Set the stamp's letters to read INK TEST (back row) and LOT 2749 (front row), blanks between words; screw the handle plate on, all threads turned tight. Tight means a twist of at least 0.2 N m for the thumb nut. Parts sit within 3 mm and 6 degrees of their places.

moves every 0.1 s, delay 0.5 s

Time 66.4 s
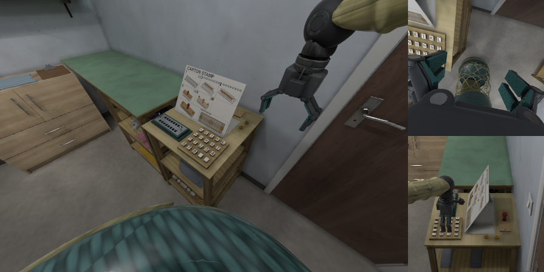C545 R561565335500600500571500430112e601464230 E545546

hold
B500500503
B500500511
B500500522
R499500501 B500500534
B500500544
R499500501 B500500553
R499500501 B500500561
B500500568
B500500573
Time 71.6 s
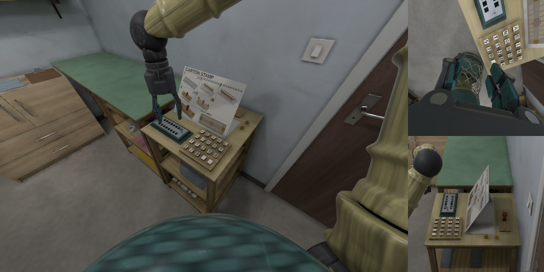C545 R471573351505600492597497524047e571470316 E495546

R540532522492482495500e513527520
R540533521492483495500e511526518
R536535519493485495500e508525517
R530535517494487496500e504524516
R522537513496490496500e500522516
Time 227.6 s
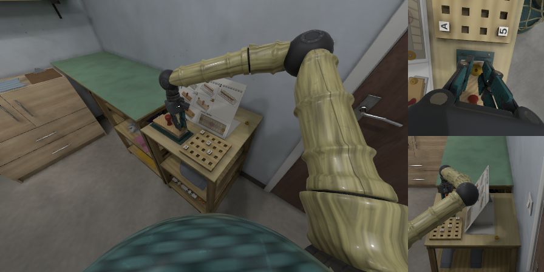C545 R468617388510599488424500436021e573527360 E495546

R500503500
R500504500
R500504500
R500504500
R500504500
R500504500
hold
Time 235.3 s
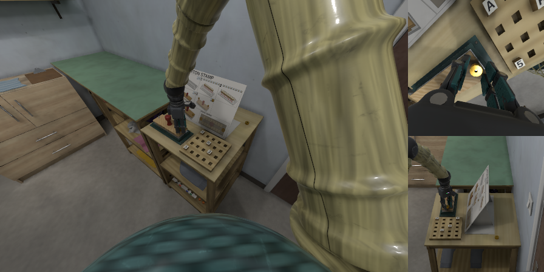C545 R469621387500600500500500400035e514477317 E495546

R501500500500448500500e535515522
R500500499500448500500e537517522
R500500500500449500500
R500500500500449500500e531520520
R499500500500448499500
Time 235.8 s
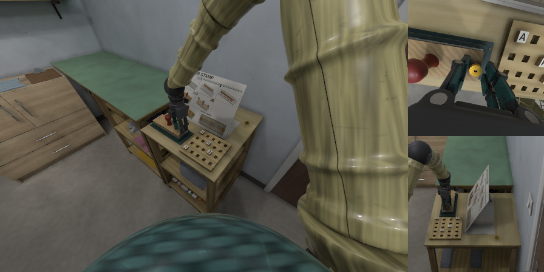C545 R469621387500600500577500436035e532480327 E495546

R500500500500448499500e528523519
R500501499500449500500
R500501500500449500500
R500500500500448500500e523524515
R499500499500448500500
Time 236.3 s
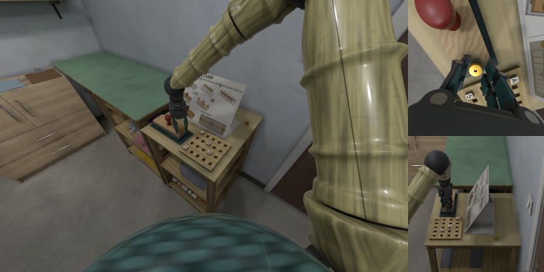C545 R469621387500600500596500528035e550489338 E495546

R501501500500449500500e519524513
R500500500500448499500
R500500500500448499500e515523511
R500500499500448500500
R500501500500449500500e514522510
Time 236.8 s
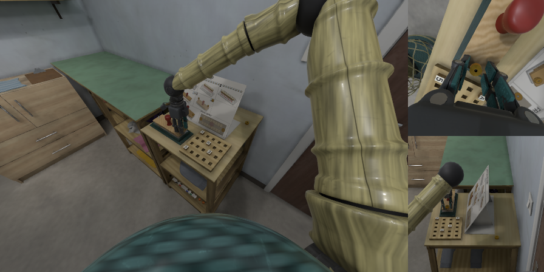C545 R469621387500600501529499596035e564501347 E495546

R499500500500449500500
R499501499500448500500e510521508
R500500499500448500500
R501500500500448499500e509518506
R500500500500448499500
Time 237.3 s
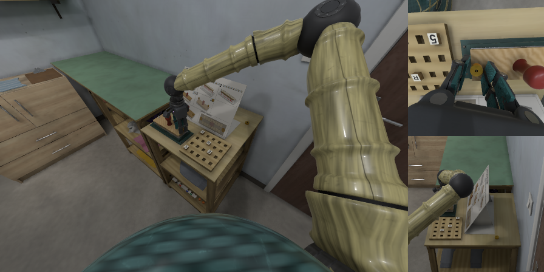C545 R469621387500600500437500578035e573513353 E495546

R499501500500449500500e507518506
R500500500500451500500
R500500500500468500500e504511503
R499500499500488500500
hold
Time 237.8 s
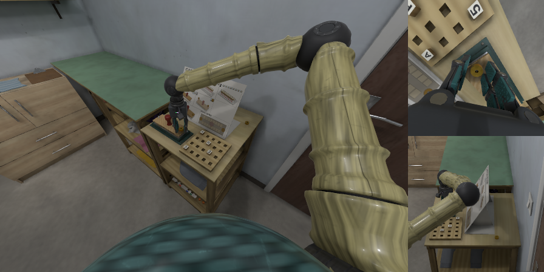C545 R469621387500600501400500491035e578524357 E495546

R500500500500500500479
hold
hold
hold
R500500499500501500500
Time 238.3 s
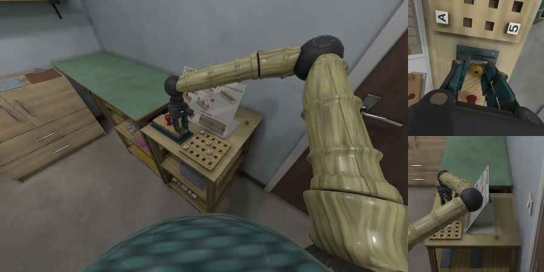C545 R469621387500600501428500430035e581530359 E495546

R500500499500507500500
R500501499500516500490
R500501499500531500500e496492498
R500501499499545500500
R500501499499551500500e492486496
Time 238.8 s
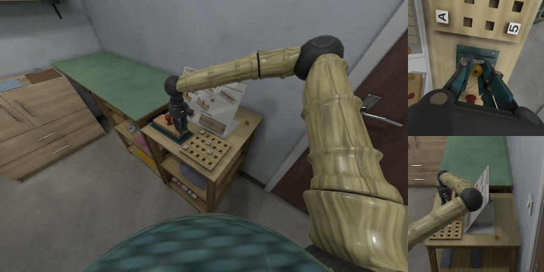C545 R469621387500600501428500430021e581530359 E495546

R500500499500552500500
R500500500500552500500e492483494
R500500500500553500500
R500500500500553500500e490481493
R500500500500554500500
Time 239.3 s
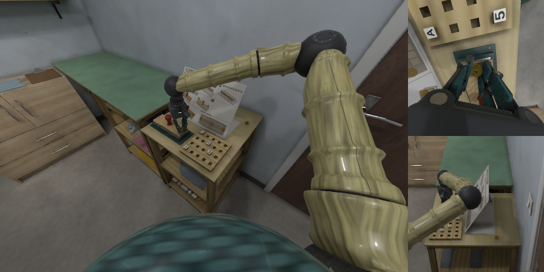C545 R469621387500600500405500468021e579526358 E495546

R500500500500554500500e487479491
R500500499500554500500
R501500499500554500500e485478489
R500500499500555500500
R500500499500554500500e480477487
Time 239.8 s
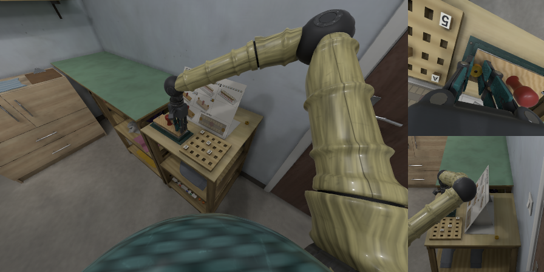C545 R469622387500600500421500561021e574517355 E495546

R500500499500554499500
R500500499500555500500e477476485
R500499499500555500500
R501499499500554500500
R500499499500554500500e470478481
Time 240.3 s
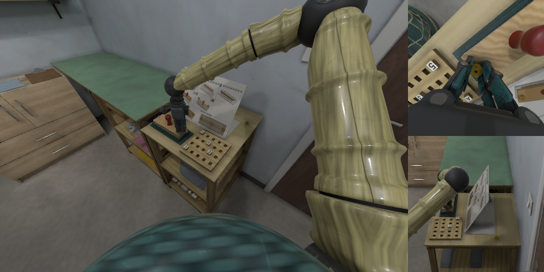C545 R469622387499600500512500599021e566505349 E495546

R500499499499554500500
R500499500499555500500
R500499500500555500500e465482479
R500499499500554500500
R500499500500554500500
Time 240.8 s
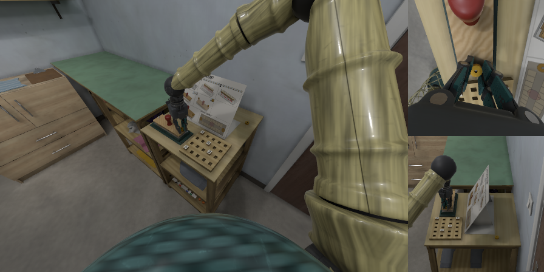C545 R469622387499600501591500541021e553492340 E495546

R500499500500554499500e462488477
R500499500500554499500
R500499500500554500500
R500498500500540500500
R500498500500518500500
